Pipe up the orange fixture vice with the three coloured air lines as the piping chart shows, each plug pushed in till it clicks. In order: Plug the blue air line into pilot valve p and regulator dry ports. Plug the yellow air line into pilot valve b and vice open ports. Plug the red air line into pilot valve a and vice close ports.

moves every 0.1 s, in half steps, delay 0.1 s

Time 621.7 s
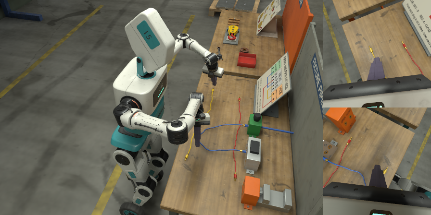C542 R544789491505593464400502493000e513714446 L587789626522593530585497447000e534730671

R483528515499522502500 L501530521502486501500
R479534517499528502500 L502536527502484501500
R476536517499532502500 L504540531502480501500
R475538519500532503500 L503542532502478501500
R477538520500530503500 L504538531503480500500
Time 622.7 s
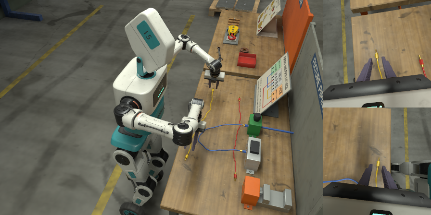C542 R534805499486593465408500539036e519725453 L588805639510592537596500473036e534732671

R500500500
R500500500
R498504499 L502504501
R496522492 L502520507
R494540485 L503538515
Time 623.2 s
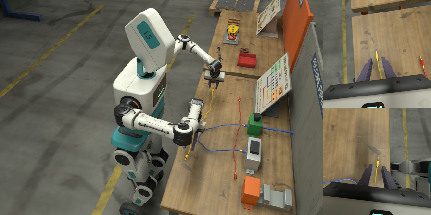C542 R533806499485593465408500540036e519725453 L588806639510592538596500474036e534733671

R492544484 L505544516
R493538487 L505538514
R496530489 L501530511
R496522492 L503522510
R498512496 L502512507
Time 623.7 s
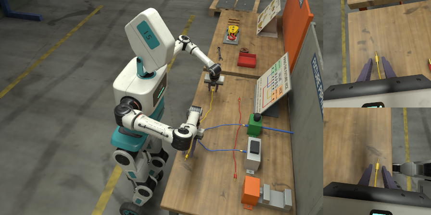C542 R531816495485593465408500540036e518731451 L589816643510592538596501474036e534734671

hold
R501504498500500500464 L502504501500500500464
hold
hold
hold
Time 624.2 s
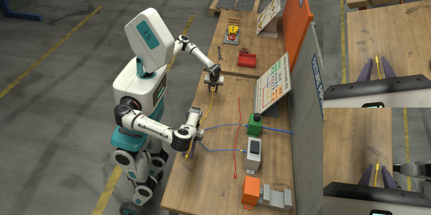C542 R531817495485593466408500540036e518731450 L589817643510592537596500473030e533734671

L499504502
R502504497
hold
hold
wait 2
R501478498500496500500 L495478491500504500500
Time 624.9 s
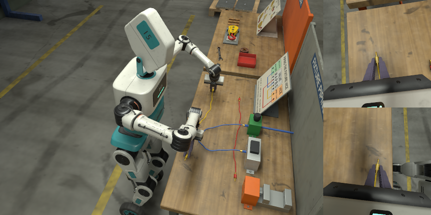C542 R531817495485593466408500540014e518731450 L590817643510592537596500473013e533734671

R504448498500490500500 L492450478498510499500
R507422498501484498500 L491422465497514498500
R508410493500478497500 L489408456497516500500
R515408487498472499500 L490406444497520500500
R523414480500470500500e477430487 L492414435497524500500
